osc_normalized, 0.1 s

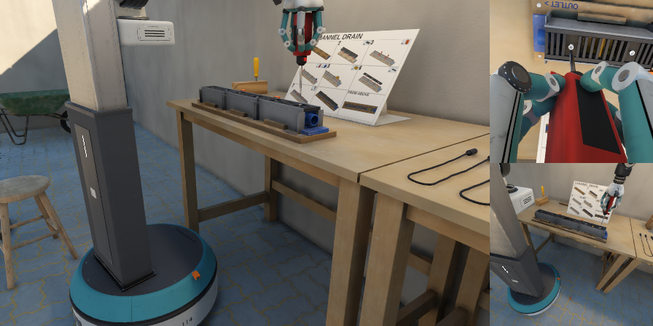R 268 -585 1100, 6 2 -100, 86 51 6, 39, tips 0 -22 144, 25 -7 145, 18 27 148, -19 22 146, -14 -15 141. Base. Camera -493 -1157 1100, 65 68 -34, 72 -69 -1

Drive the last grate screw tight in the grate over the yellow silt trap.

[0.000, 0.000, 0.000, 0.000, 0.000, 0.000, 0.69, 0.000, 0.000, 0.000, 0.000, 0.000, 0.000, 0.000, 0.000, 0.000, 0.000, 0.000, 0.000, 0.000, 0.000, 0.000, 0.000, 0.000, 0.000]
